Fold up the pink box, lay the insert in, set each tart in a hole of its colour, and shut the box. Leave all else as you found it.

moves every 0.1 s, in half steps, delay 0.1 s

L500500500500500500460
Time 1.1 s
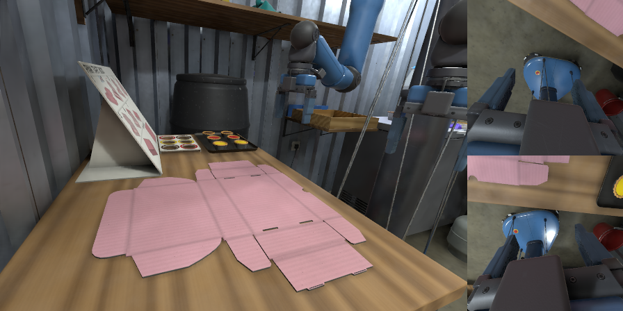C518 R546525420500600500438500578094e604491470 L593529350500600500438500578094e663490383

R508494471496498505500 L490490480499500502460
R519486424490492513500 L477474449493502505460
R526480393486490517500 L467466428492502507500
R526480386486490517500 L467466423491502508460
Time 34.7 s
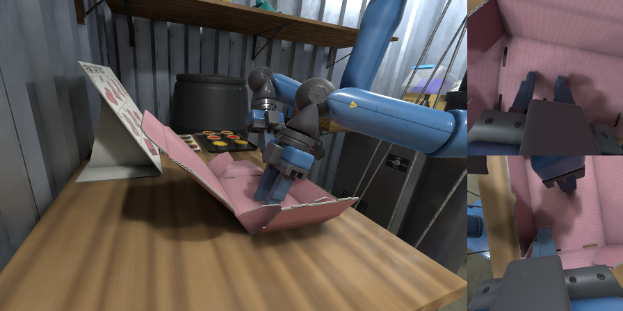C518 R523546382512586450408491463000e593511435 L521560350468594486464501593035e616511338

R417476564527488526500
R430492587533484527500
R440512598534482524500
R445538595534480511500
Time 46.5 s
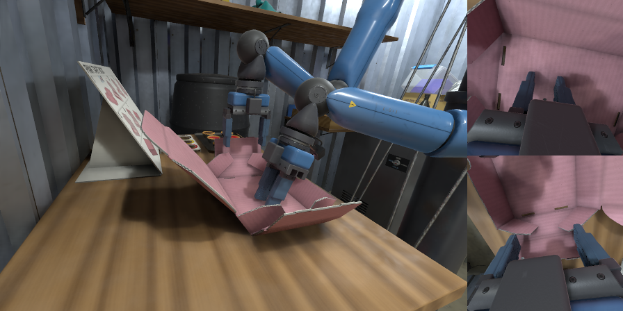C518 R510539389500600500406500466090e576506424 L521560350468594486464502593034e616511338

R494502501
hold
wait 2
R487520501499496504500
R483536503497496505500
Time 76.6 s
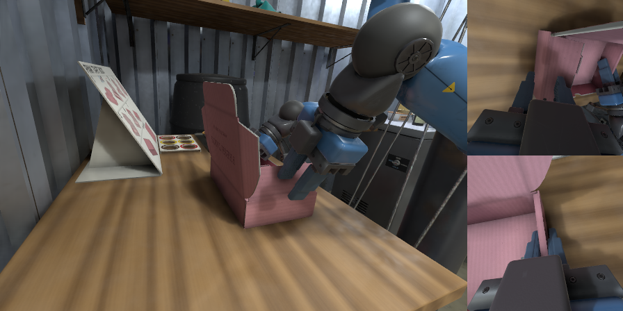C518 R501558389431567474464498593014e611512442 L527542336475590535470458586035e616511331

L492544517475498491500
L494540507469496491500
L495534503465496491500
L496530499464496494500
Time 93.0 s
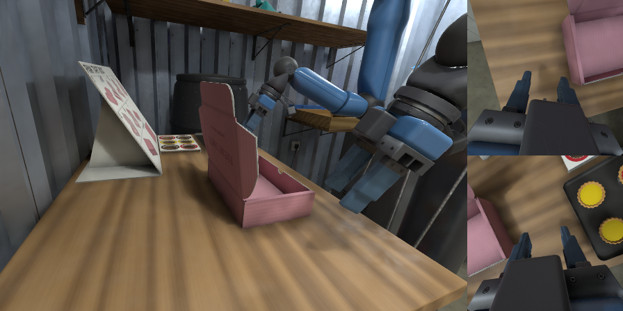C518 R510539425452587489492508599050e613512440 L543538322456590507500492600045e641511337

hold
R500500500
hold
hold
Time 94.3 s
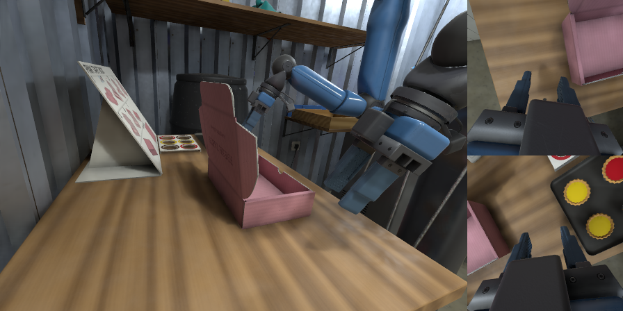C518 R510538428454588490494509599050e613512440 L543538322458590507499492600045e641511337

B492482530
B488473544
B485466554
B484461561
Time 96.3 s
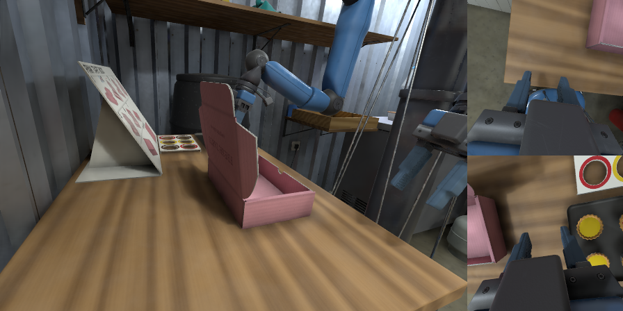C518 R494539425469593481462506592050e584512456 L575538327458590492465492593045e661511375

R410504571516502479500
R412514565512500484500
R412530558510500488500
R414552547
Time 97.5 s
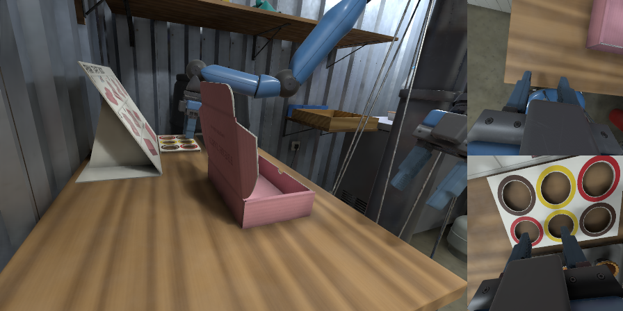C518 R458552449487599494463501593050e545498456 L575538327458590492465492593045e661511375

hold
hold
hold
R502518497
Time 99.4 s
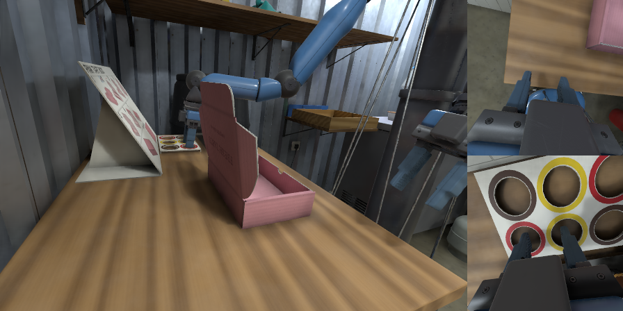C518 R459560448487599495463500593050e546499456 L574538327458590492465492593045e661511375

hold
hold
hold
hold
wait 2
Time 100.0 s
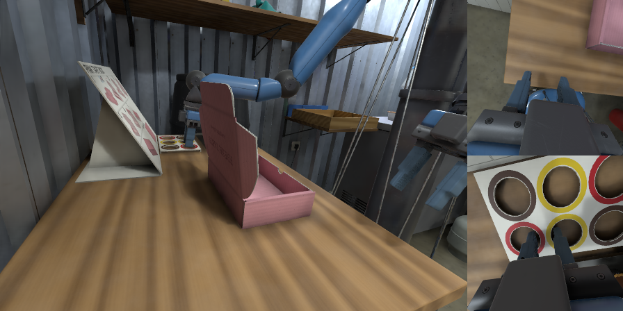C518 R459560448487599495463500593025e546499456 L574538327458590492465492593045e661511375

hold
R500488500500500500497
R503468499
R509448496
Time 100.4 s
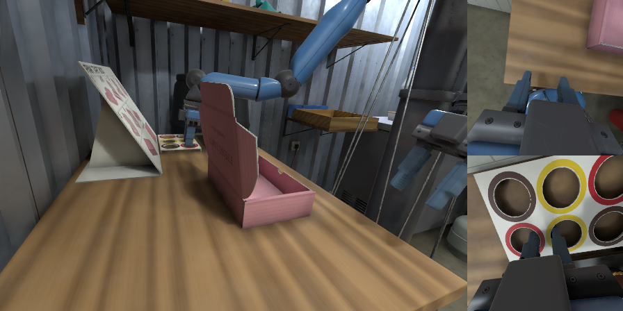C518 R459559448487599495463500593024e546499456 L574538327458590492465492593045e661511375

R517430492
R531424484
R549430474498500499500
R567448462
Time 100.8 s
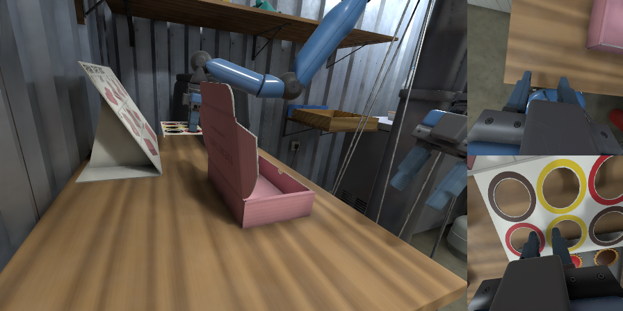C518 R464543445487599495463500593024e549500455 L574538327458590492465492593045e661511375

R580472451
R589490445498498499500
R591498442
R593500443497500498500
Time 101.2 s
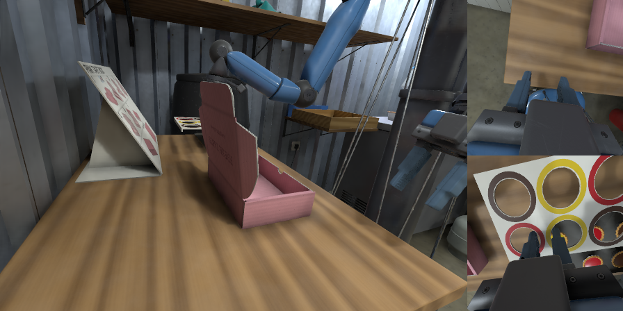C518 R482537434487599494462501593024e561506453 L574538327458590492465492593045e661511375

R593502443
R592502440
R591502439498498496500
R581500431
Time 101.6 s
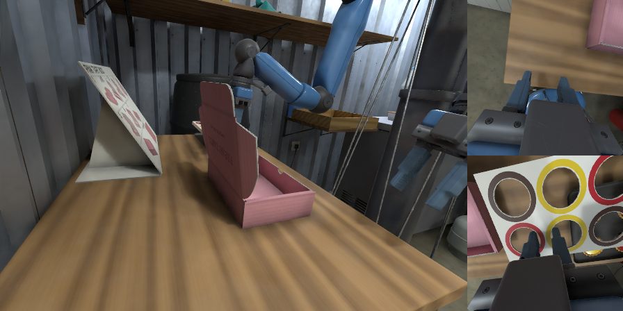C518 R502537421488599493462502593024e576510453 L574538327458590492465492593045e661511375

R570500419498500496500
R558502409497500493500
R541502401497500493500
R531502394497500493500
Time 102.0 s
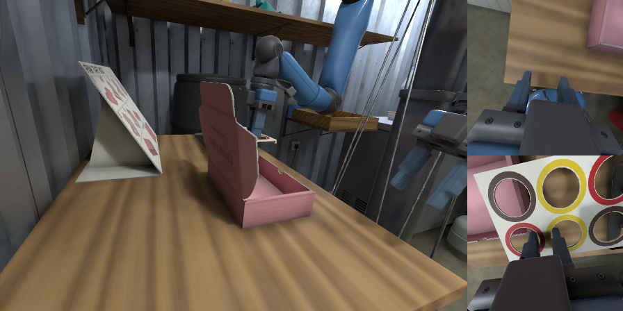C518 R517537403491599491462504592024e582511451 L574538327458590492465492593045e661511375

R529502393497500493500
R529500393497500493500
R529500393497500493500
R529500393497500493500
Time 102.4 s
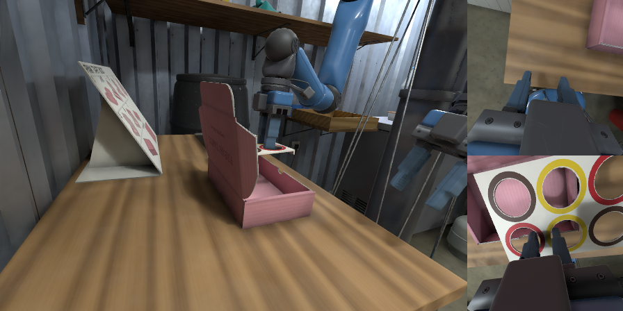C518 R523537379495599490462507592024e577509442 L574538327458590492465492593045e661511375

R529500393497500493500
R522498417
R510498461
R502500489498500499500
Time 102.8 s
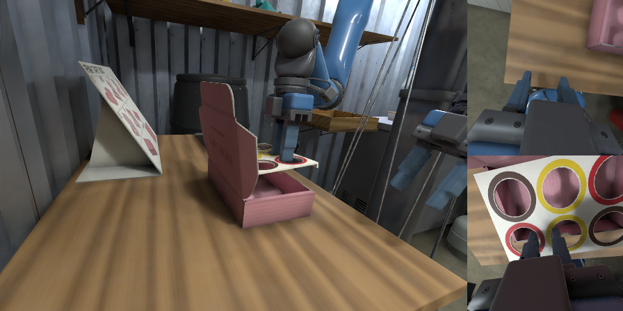C518 R529537360499599489463509592024e573505429 L574538327458590492465492593045e661511375

R500500500
hold
hold
R490522496499498497500
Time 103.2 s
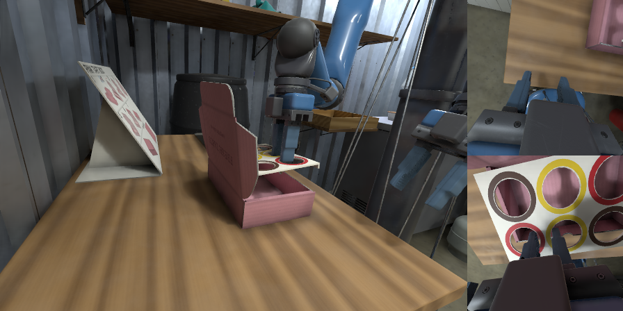C518 R529537360499599489463510592024e572504429 L574538327458590492465492593045e661511375

R483544497
R481544500
R483538504501500503500
R491540504504500509500
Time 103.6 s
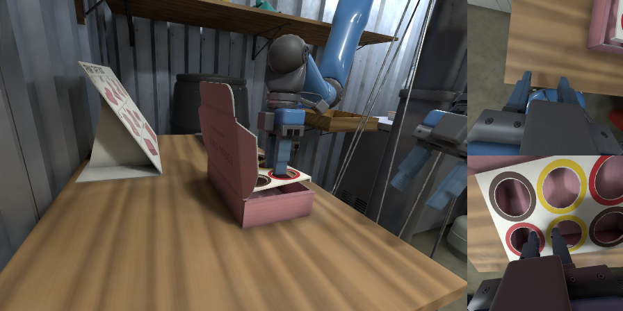C518 R525545359500599489462510592024e571504429 L574538327458590492465492593045e661511375

R499546502506500513500
R503546499505498515500
R504540498505498515500
R504532498504500509500
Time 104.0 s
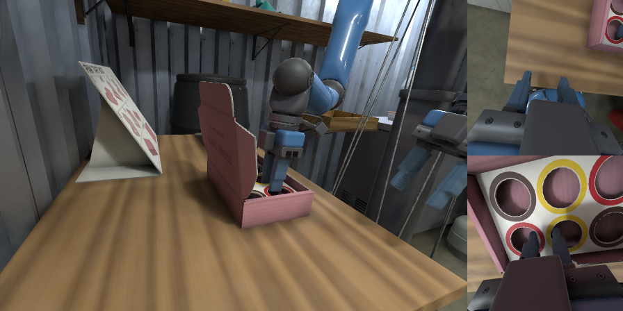C518 R525556360491599493461503592024e574505430 L574538327458590492465492593045e661511375

R500524500502500504500
R500512500501500503500
hold
hold
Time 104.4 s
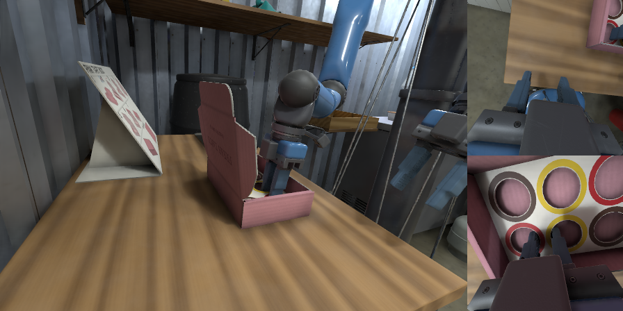C518 R525559359487599494461500592024e575505430 L574538327458590492465492593045e661511375

hold
R500500500
hold
hold
hold
R500500500500500500516
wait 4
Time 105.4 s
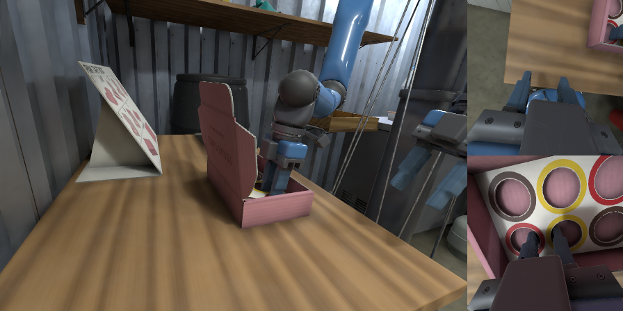C518 R525559359487599494461500592035e575506430 L574538327458590492465492593045e661511375

hold
R500488500
R502460501
R501432510
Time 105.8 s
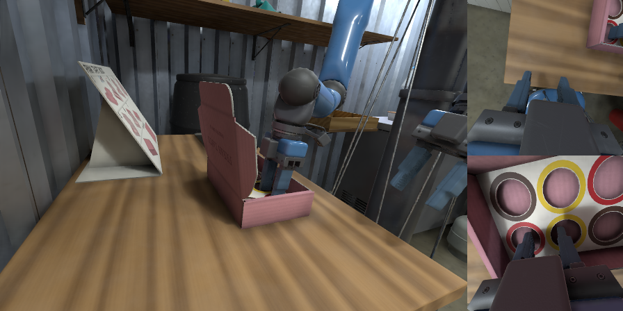C518 R525557359487599494461500592040e575506430 L574538327458590492465492593045e661511375

R497408527
R494412555
R486452593499500502500
R480488622500500504500
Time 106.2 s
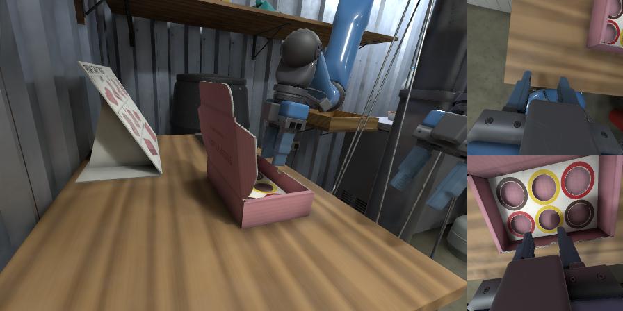C518 R524540368487599493461501592040e575506433 L574538327458590492465492593045e661511375

R477500634
R477500634501500503500
R478502633500500504500
R479502631
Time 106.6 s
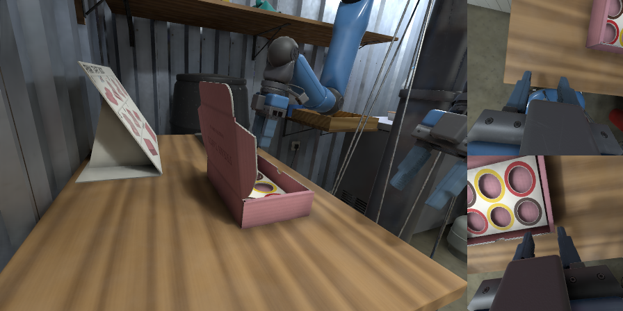C518 R519539397484598492460501592040e583511449 L574538327458590492465492593045e661511375

R478502633500502504500
R476506632
R478510633501500503500
R476516632
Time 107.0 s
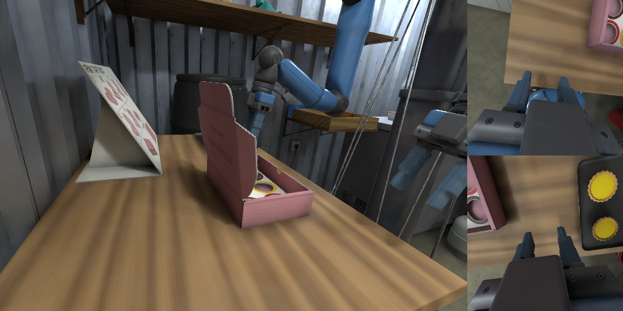C518 R515540423482598491461501592040e593512459 L574538327458590492465492593045e661511375

R475524631
R481526609
R492514558
hold
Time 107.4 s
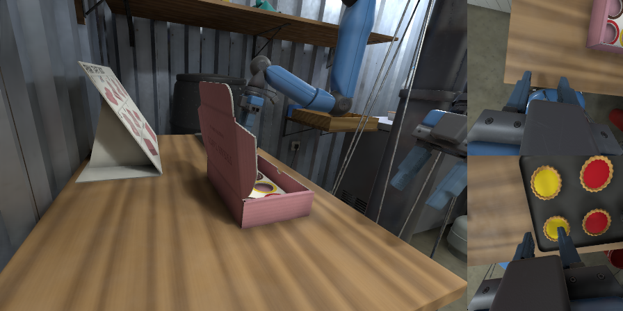C518 R510544450482598491461501592040e597512459 L574538327458590492465492593045e661511375

R499502502
hold
R500506504500500500528
R499524513
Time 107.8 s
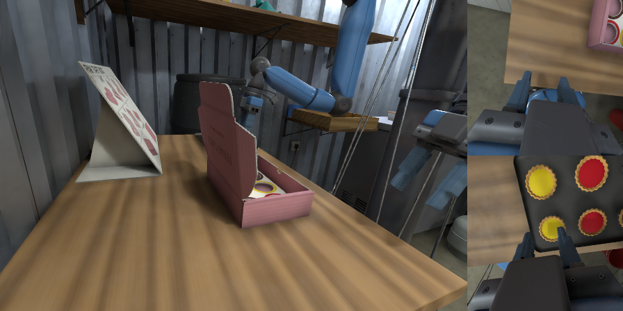C518 R510545452481598492461500592040e597512459 L574538327458590492465492593045e661511375

R498538518501502503500
R499538513
R501536506
R502534501
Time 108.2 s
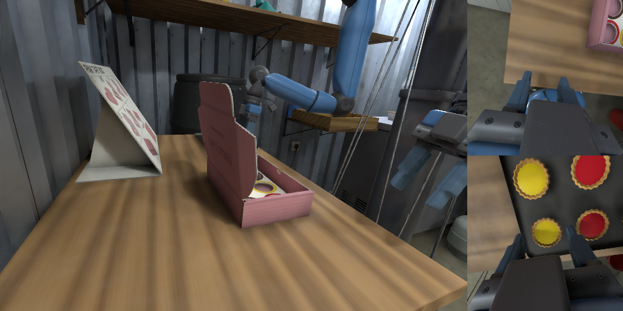C518 R509552455480598492461500592068e599512459 L574538327458590492465492593045e661511375

R500528500
hold
R500502500
hold
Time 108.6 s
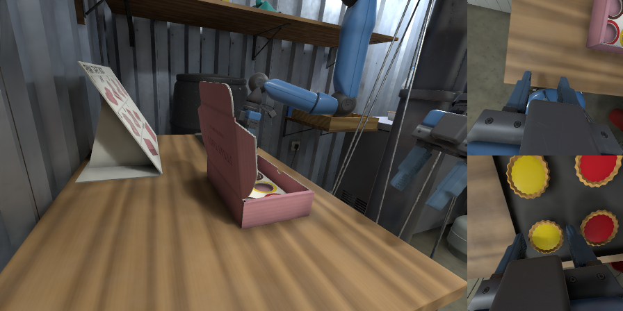C518 R509557455480598492461500592068e600512459 L574538327458590492465492593045e661511375

hold
R500500500500500500477
hold
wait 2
R500498500
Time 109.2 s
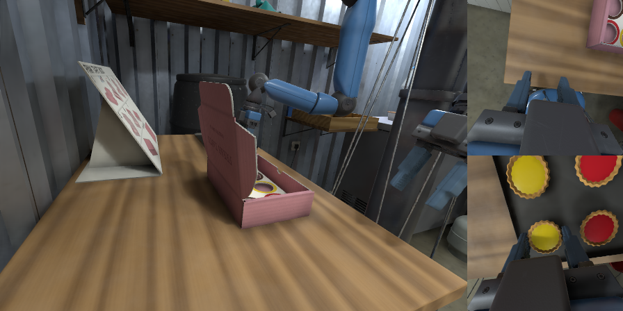C518 R509557455480598492461500592052e600512459 L574538327458590492465492593045e661511375

hold
R499488497
R500464493
R499442483
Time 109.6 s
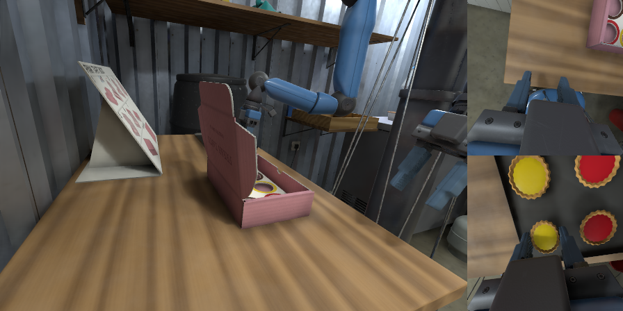C518 R509555454480598492461500592046e600512459 L574538327458590492465492593045e661511375

R500426467
R500430441
R498456406
R496480382
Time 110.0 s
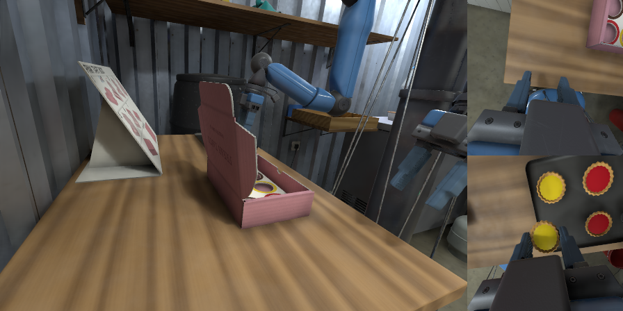C518 R509541444480598492462499592046e596512459 L574538327458590492465492593045e661511375

R496494372
R495500369
R496500367
R496500367
